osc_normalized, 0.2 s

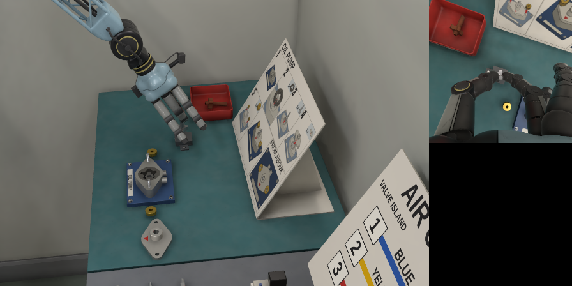R 824 162 95, 46 0 -89, 8 -100 5, 6, tips 0 -16 175, 30 111 167, 0 13 178, -30 109 170. Camera 537 -1343 1091, 20 79 -58, 96 -27 -3

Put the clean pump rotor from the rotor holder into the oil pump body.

[-0.051, -0.073, 0.184, 0.000, 0.000, 0.000, 1.00, 0.000, 0.000, 0.000, 0.000, -0.030, 0.022, 0.000, 0.000, 0.000, 0.000, -0.006, 0.004]
